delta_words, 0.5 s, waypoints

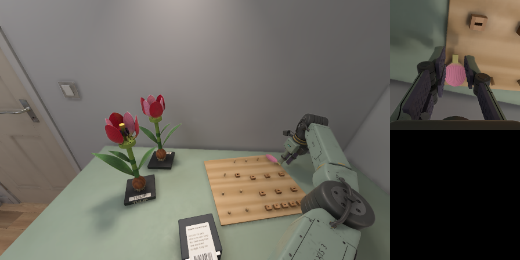R 459 521 559, -5 98 20, -96 0 -26, 26. Base. Head 14 31. Camera 591, 0 52 85, 100 0 0

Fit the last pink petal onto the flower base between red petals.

R left 3 down 34 away 9 tipaway 0 E499500
